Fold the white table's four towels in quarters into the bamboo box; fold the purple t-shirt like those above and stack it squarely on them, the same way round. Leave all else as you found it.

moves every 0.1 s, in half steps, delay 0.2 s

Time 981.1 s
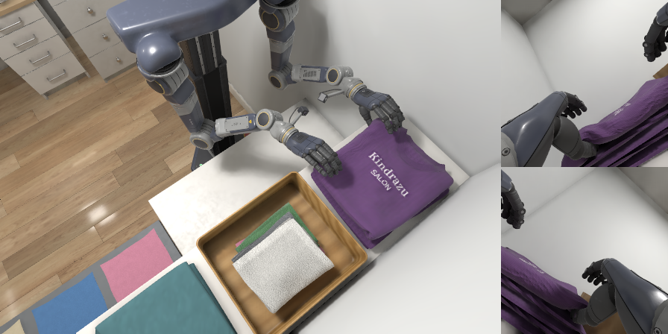C567 R556699333557542430530409470065t515507625i521587625m504587625r487588622l472590609e458749389 L600699363545542421482591538063t515491624i521414625m504413625r487413622l472410609e534752457

hold
hold
hold
Lt500503500
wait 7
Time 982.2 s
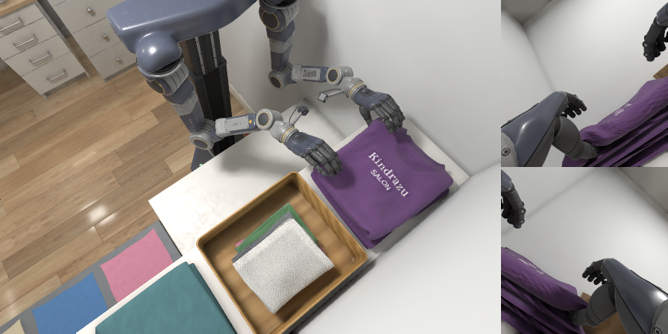C567 R556699333557542430530409470066t515506625i521587625m504587625r487588622l472590609e458749389 L600699363545542421482591538065t515494625i521413625m504413625r487413622l472410609e534752457

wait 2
R497498505 L495498503
R494498507 L494498507
R491498512 L491498512
R487496518 L486496517t500503499
R484496523 L482496522
R484496525 L482496524
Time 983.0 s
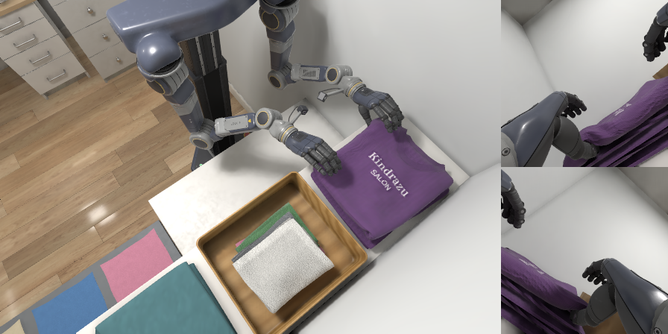C567 R555699334557542430530409470066t515506625i521587625m504587625r487588622l472590609e456750390 L599699365545542421482590538066t515494625i521413625m504413625r487413622l472410609e532752458

R482498524502500500500 L482496524501500502500
R482498524 L484498525t500500501
R482498524503500503500 L484498525502498500500t500498500
R484498523 L482498524504500501500t500498500
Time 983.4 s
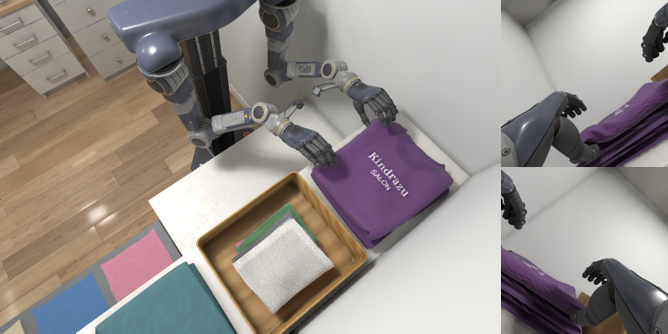C567 R552699340557543430530410469066t515506625i521587625m504587625r487588622l472590609e454751392 L595699370545543422481590539068t515496624i521413625m504413625r487413622l472410609e528753461

R485500521502500500500 L483498520t500498500
R485500519502500500500 L487500518501500502500
R488500514 L490500514
R494498509502502500500 L492498508
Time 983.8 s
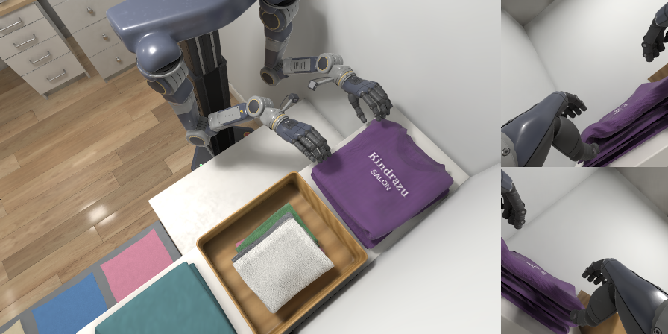C567 R549699344557545431531411468066t515506625i521587625m504587625r487588622l472590609e452751393 L592699375544545423480589541066t515494624i521413625m504413625r487413622l472410609e525753463

hold
R498498501500500500500
L498498501
hold
